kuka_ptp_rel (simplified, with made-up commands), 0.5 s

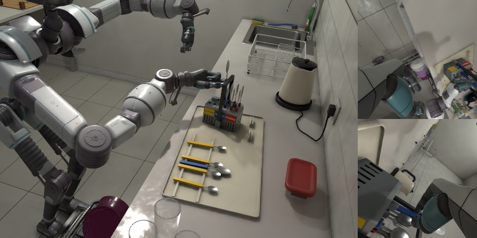R joints 99 19 -78 106 -19 -53 -9, 835 184 1081, 99 -12 9, 12 99 5, 0, tips 21 44 153, 24 72 155, 9 56 80. L joints 87 93 -48 105 143 -77 109, 588 413 1139, 16 -99 0, -1 0 100, 29, tips 22 -34 153, 30 -82 155, 6 -83 154. Torso joints 379. Base. Camera 1009 -1040 1699, -23 80 -56, 94 32 7

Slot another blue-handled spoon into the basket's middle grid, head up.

R: PTP_REL {A1 -3.50, A2 0.22, A3 -0.50, A4 -1.74, A5 -4.41, A6 1.89, A7 3.70}
L: PTP_REL {A1 0.06, A2 0.04, A3 0.06, A4 0.01, A5 0.04, A6 -0.04, A7 0.03}
L: GRIP(28.7)
